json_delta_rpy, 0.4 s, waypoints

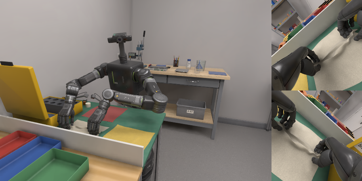R 615 80 796, -1 8 -100, 87 50 3, 22, tips 15 29 125, 21 65 125, 4 66 126, -12 66 122, -27 67 109. L 556 235 794, 4 -7 -100, -98 -20 -3, 11, tips 15 -38 123, 21 -60 124, 4 -67 125, -13 -59 122, -28 -62 109. Base. Camera 1084 974 1307, -74 -61 -29, -64 77 2

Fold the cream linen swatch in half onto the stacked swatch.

{"right": {"position": {"x": -0.3, "y": 0.0, "z": -2.3}, "rotation": {"roll": 0.3, "pitch": -0.2, "yaw": 0.0}, "grip": 0.13, "thumb": {"thumb_x": 0.5, "thumb_y": 9.1, "thumb_z": -2.1}, "index": {"index_x": 0.0, "index_y": -3.6, "index_z": -0.5}, "middle": {"middle_x": 0.0, "middle_y": -3.3, "middle_z": -1.1}, "ring": {"ring_x": 0.0, "ring_y": -6.0, "ring_z": 0.0}, "little": {"little_x": 0.0, "little_y": -5.1, "little_z": 0.0}}, "left": {"position": {"x": -0.5, "y": -0.4, "z": -1.1}, "rotation": {"roll": 0.1, "pitch": -0.1, "yaw": 0.0}, "grip": 0.07, "thumb": {"thumb_x": 0.0, "thumb_y": -3.9, "thumb_z": -0.8}, "index": {"index_x": 0.0, "index_y": 2.2, "index_z": -0.5}, "middle": {"middle_x": 0.0, "middle_y": 2.0, "middle_z": 0.0}, "ring": {"ring_x": 0.0, "ring_y": -0.2, "ring_z": 0.0}, "little": {"little_x": 0.1, "little_y": 0.1, "little_z": 0.0}}, "base": {"forward": -0.1, "left": 0.0, "turn_left": 0.0}}
